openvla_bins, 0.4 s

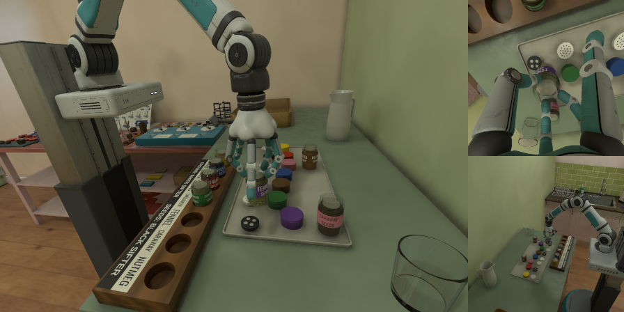R 52 34 509, 10 91 40, 99 -15 9, 41, tips 0 -27 146, 96 -31 143, 17 24 146, -17 23 146, -100 -33 140. Base. Camera 390, -9 -91 -40

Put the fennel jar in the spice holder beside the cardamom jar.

58 140 122 128 128 128 42 128 127 128 127 128 129 128 128 128 128 129 128 128 128 128 128 128 128
